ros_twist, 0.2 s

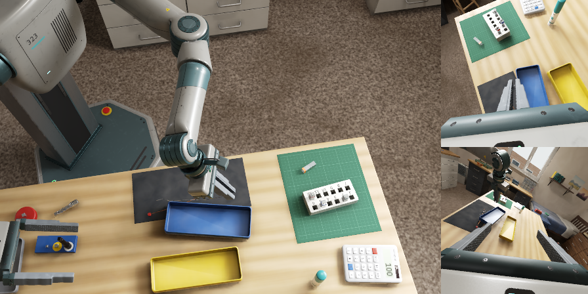R 501 -462 216, 81 49 -33, 58 -74 34, 128. L 738 -128 96, 41 16 -90, 35 -94 -1, 8. Camera 963 -528 1221, -24 40 -88, 89 46 -4

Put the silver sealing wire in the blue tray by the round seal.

right_twist: {linear: {x: 0.000, y: 0.000, z: 0.000}, angular: {x: 0.00, y: 0.00, z: 0.00}}
right_gripper: {position: 0.128}
left_twist: {linear: {x: 0.125, y: -0.072, z: -0.060}, angular: {x: 0.02, y: -0.01, z: -0.36}}
left_gripper: {position: 0.000}
